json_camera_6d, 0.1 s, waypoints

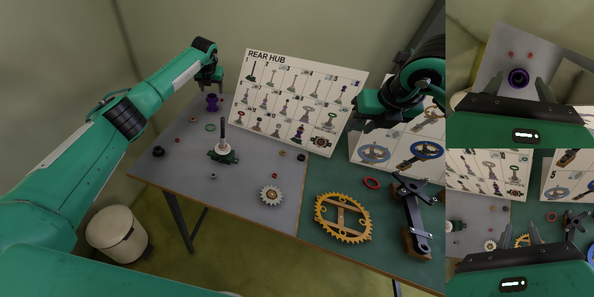R 349 -54 508, 5 38 92, 99 11 -10, 33. L -48 -257 862, 7 35 93, 98 15 -13, 71. Base. Camera 557, 0 -68 -73
{"right": {"position": [0.349, -0.054, 0.508], "rotation": [0.141, -0.918, 0.370, 0.989, 0.111, -0.103], "gripper": 0.033}, "left": {"position": [-0.048, -0.257, 0.862], "rotation": [0.184, -0.924, 0.336, 0.980, 0.147, -0.132], "gripper": 0.071}, "base": [0.000, 0.000, 0.000]}

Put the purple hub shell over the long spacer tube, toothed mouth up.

{"right": {"position": [0.405, -0.043, 0.504], "rotation": [0.278, -0.886, 0.372, 0.955, 0.212, -0.210], "gripper": 0.033}, "left": {"position": [-0.049, -0.258, 0.862], "rotation": [0.171, -0.926, 0.336, 0.983, 0.136, -0.125], "gripper": 0.071}, "base": [0.000, 0.000, 0.000]}
